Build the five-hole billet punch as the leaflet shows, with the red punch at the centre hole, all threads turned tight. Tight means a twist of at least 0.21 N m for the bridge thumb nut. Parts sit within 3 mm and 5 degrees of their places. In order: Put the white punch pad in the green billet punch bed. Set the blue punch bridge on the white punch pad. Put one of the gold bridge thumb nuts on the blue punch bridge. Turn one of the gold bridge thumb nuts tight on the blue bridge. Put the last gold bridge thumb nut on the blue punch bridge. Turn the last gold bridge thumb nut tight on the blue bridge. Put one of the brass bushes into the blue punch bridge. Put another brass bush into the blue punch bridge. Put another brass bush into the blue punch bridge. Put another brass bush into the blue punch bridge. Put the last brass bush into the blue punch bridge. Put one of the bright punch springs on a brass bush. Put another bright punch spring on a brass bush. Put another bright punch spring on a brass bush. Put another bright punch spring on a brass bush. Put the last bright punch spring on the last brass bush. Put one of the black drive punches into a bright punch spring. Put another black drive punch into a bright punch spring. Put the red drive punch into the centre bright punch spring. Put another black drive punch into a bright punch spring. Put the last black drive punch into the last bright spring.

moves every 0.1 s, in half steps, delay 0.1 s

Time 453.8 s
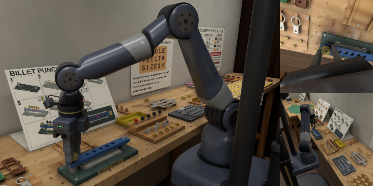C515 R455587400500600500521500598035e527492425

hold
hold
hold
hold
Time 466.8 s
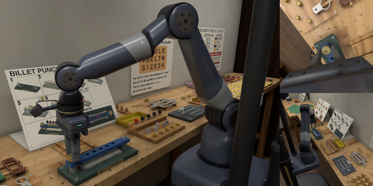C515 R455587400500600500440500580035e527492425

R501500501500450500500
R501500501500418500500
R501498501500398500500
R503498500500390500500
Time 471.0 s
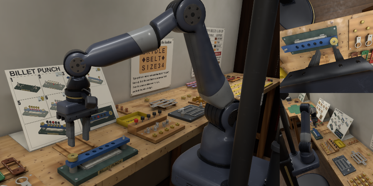C515 R459579414498600501441500419042e536485433

R531502602504490504500
R531502602503490506500
R531502602503490506500
R533500603504490504500
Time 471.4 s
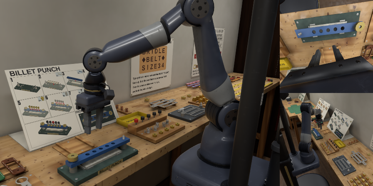C515 R466580436494600503448499415042e544480441

R532500605503490503500
R531502602503492503500
R531502602504492504500
R531500602503490506500
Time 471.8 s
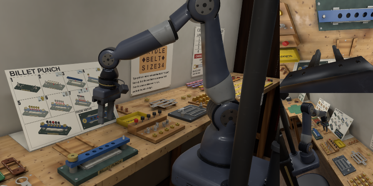C515 R473580458491600504454500411042e550478447

R531502602503490506500
R531502602504490504500
R530502603504490504500
R530502603503490506500
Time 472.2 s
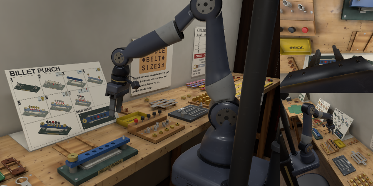C515 R480581480487599505461500408042e554478453

R531502602503490506500
R533502603504490504500
R531502602504492504500
R530502601503492506500
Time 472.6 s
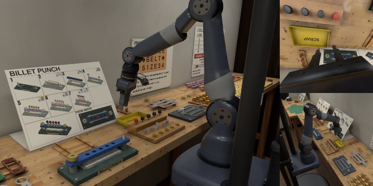C515 R486581502483598506468500405042e555478460

R531502602502490504500
R531502602502490504500
R531502602503490506500
R531500602503490506500
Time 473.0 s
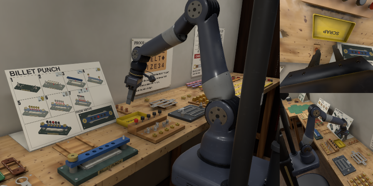C515 R493582524479598505475499403042e554481470

R530502601503490506500
R530502601502492504500
R531502599502492504500
R531502602503490506500
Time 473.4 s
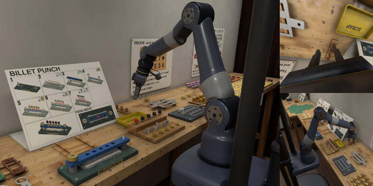C515 R499582546475597504483499402042e553487483

R533502600503490506500
R531502599502490504500
R530502598502490504500
R531504599502490504500
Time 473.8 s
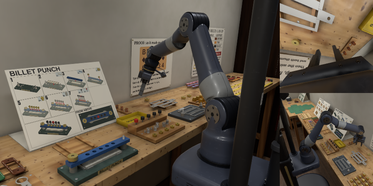C515 R506583568471596502491500400042e554496498

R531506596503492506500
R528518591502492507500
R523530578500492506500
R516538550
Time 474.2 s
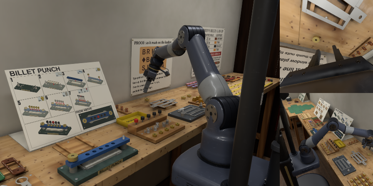C515 R513586589467594501498500400042e556510513

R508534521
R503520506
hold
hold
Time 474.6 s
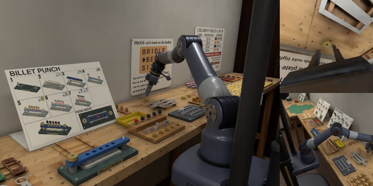C515 R514592594466594500499500400042e556514516

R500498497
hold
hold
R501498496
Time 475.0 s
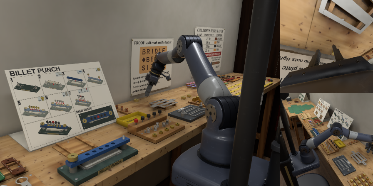C515 R514592594466594501499500400042e556514516

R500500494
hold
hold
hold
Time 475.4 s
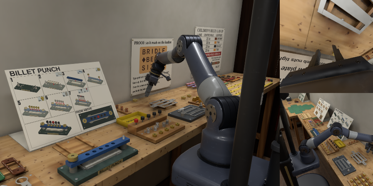C515 R514592594466594501498500400042e556513515

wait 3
R488496495500514500500
R476494491500532500500
R460490485501554501500
R450490481500574500500
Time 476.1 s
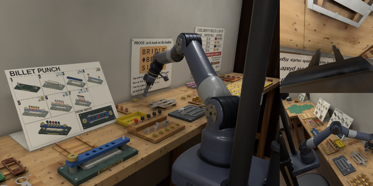C515 R509592592467594509475500403042e553509511

R444490478500582500500
R447492481501580501500
R461502483501562501500
R475512488500540500500
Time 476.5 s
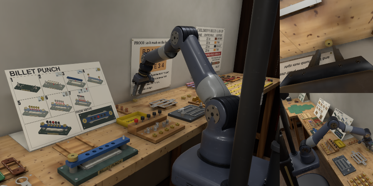C515 R498591588477594525428501431042e546504504

R488510495499520501500
hold
R503498500500500500500
hold
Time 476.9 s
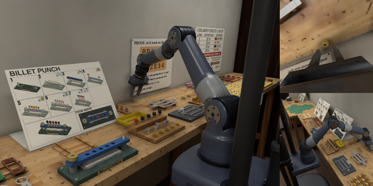C515 R496592588479594527422500438042e545505503

hold
hold
hold
hold
R504498498
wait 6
R503514497
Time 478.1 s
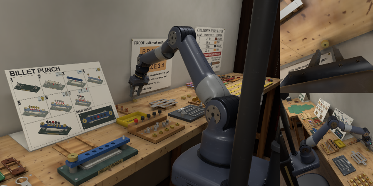C515 R496592588479594527422500438042e545505503

R506530497500502500500
R504536498
R503530500
R501518499
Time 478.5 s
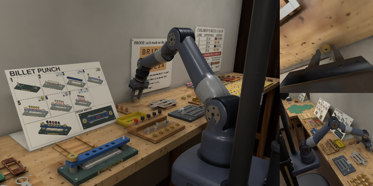C515 R497600588479594527421500438042e544507505

R501506499500500500460
R501500499500500500460
R501498499500500500461
hold
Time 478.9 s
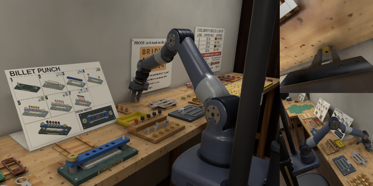C515 R497601588479594527421500438028e544507505

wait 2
R501496499
R501486499
R503470497
R501444490501496501500
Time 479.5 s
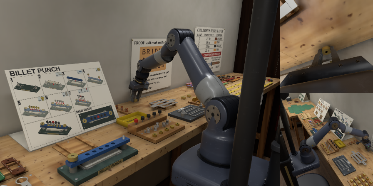C515 R497599588479594527421500438028e544506505

R499424480500490500500
R496420451500478500500
R494434421500468500500
R493458398500458500500
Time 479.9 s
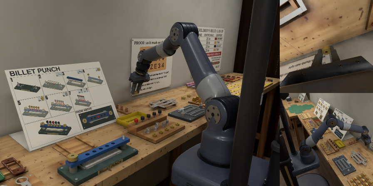C515 R496584580476594525429500429028e548496495

R492482390499454499500
R494492386499452499500
R493494383499450501500
R494494386499450501500
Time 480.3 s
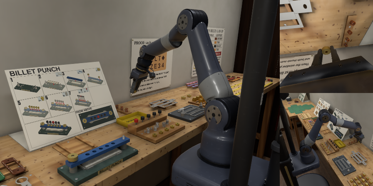C515 R494580557469594515457501410028e552486482

R493494383499450499500
R493494383499452499500
R495494381499450499500
R495494384499450501500
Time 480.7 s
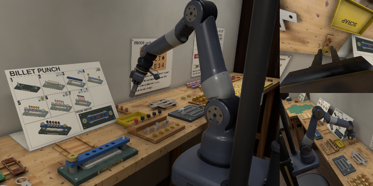C515 R492579531466594503493501400028e556481470

R495494384499450501500
R495494384499450499500
R496494385499452499500
R496494385499452501500
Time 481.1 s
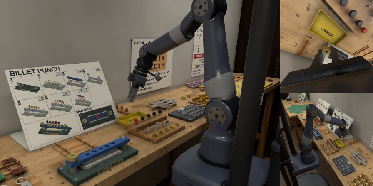C515 R491577506468594490530501405028e560477460

R496494385499450501500
R498494384499450499500
R498494387499452499500
R498494387499452501500
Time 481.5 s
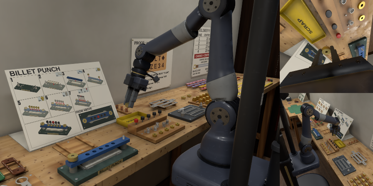C515 R490576482473594479562500421028e564476452

R498494384499450501500
R498494387499450499500
R498494387499450499500
R498496390497452500500
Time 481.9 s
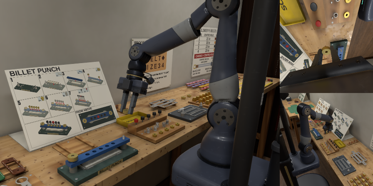C515 R489575457483594471586500449028e566475447

R498498398499456501500
R500508426500468500500
R499514453499480499500
R500510479497490500500
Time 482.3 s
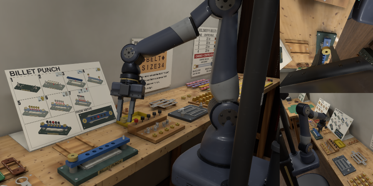C515 R489576438492594467597500476028e563475446

R500504494
hold
hold
R501498501
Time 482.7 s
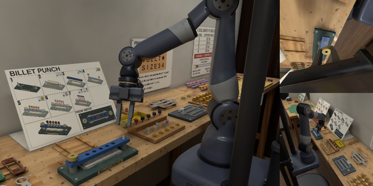C515 R489577436492594466598500478028e562475446

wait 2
R500500503
hold
R501498501
hold
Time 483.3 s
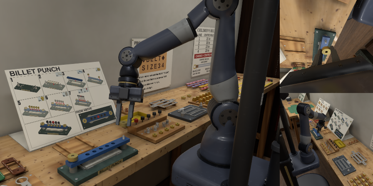C515 R489577436492594466598500478028e562475446

hold
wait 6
R503512500
R501526499
R503532497
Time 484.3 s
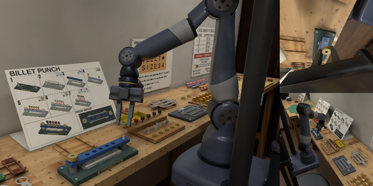C515 R489579436493594466598500478028e561476446

R503530497
R501528499
R501526501
R501516501
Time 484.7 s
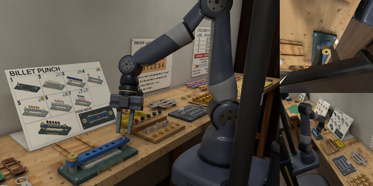C515 R489586436493594466598500478028e556477446

hold
hold
R501502501500500500510
hold
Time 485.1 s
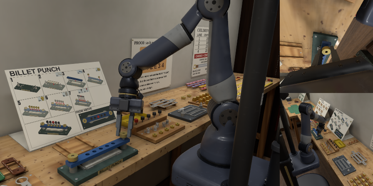C515 R489587436492594466598500478029e556477446

hold
hold
R503498500504500498500
R501498501510500498500
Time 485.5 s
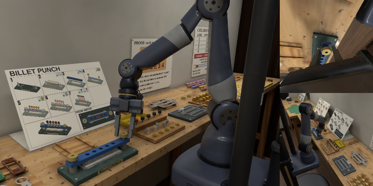C515 R489587436493594467598500478038e556477446

R501500501517500496500
R501500501524500495500
R501498501529500494500
R503498503532500494500
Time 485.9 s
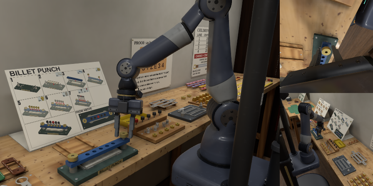C515 R489587436497599484598500478038e556477444

R502500504528500493500
R500500503520500496500
R501498501513500498462
hold
